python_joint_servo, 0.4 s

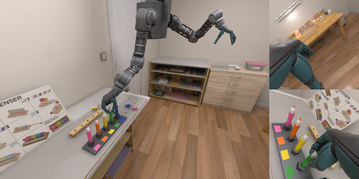R joints -9 -1 69 96 -24 -75 67, 78 -693 125, 3 -1 -100, -65 -76 -1, 14, tips 15 33 124, 24 62 125, 6 61 125, -10 43 56. L joints 50 39 -42 117 38 -97 49, 543 168 477, 0 0 -100, -100 0 0, 96, tips 15 12 123, 21 -106 124, 4 -106 125, -13 -107 122. Torso joints 729. Base. Camera 570 -1109 570, -53 73 -43, 81 58 -1
right.servo_j([-0.155, -0.010, 1.197, 1.671, -0.422, -1.302, 1.162])
right.gripper.move(0.014)
right.move_thumb(0.015, 0.033, 0.124)
right.move_index(0.024, 0.062, 0.125)
right.move_middle(0.006, 0.061, 0.125)
right.move_ring(-0.010, 0.043, 0.056)
left.servo_j([0.869, 0.684, -0.732, 2.050, 0.657, -1.700, 0.860])
left.gripper.move(0.096)
left.move_thumb(0.015, 0.012, 0.123)
left.move_index(0.021, -0.106, 0.124)
left.move_middle(0.004, -0.106, 0.125)
left.move_ring(-0.013, -0.107, 0.122)
torso.move(0.729)
base.move(0.000, 0.000, 0.000)

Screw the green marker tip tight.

right.servo_j([0.171, 0.183, 1.355, 1.351, -0.745, -1.708, 1.773])
right.gripper.move(0.000)
right.move_thumb(0.017, 0.046, 0.120)
right.move_index(0.023, 0.056, 0.123)
right.move_middle(0.006, 0.056, 0.123)
left.servo_j([0.870, 0.683, -0.731, 2.050, 0.659, -1.702, 0.860])
